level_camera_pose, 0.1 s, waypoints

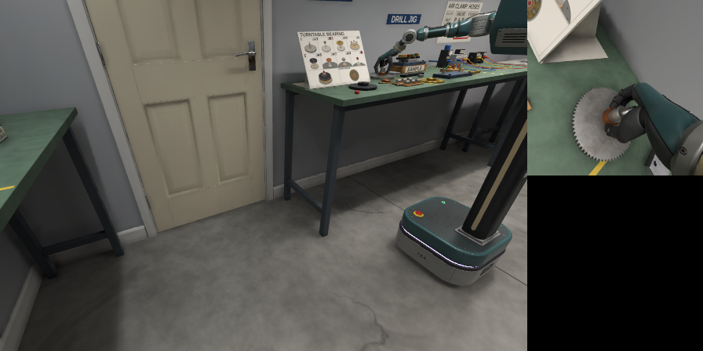R 739 217 1656, 0 100 0, -83 0 55, 31, tips 14 22 124, 23 68 125, 6 68 125, -10 43 56, -22 42 51. Base. Camera 1100, -1 50 87, 100 2 0
R685554664500600500417500555031t500500500i500500500m500500500r500500500l500500500 B500500500

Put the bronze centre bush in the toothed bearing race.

R685554664500600500417500555040t501495500i500505500m500505500
